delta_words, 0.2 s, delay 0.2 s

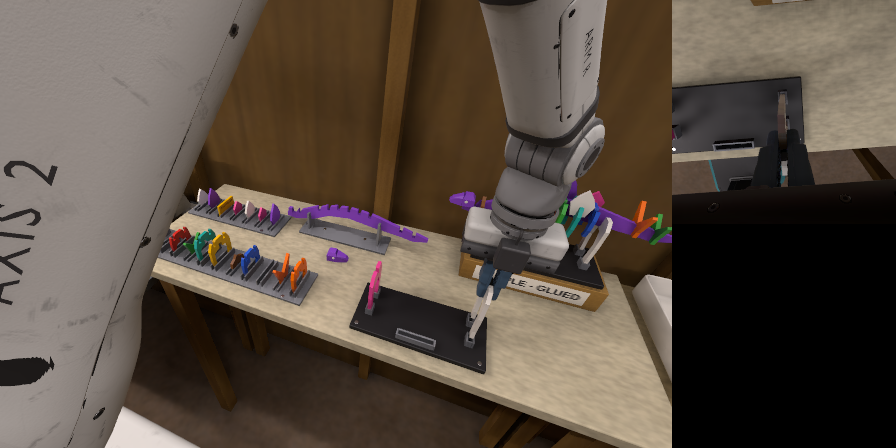R 226 359 313, 0 100 0, 93 0 -37, 5. Base. Camera 471, 0 61 79, 100 -1 0

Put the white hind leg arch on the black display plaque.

R right 1 down 10 tipaway 0 close 5 B500500500
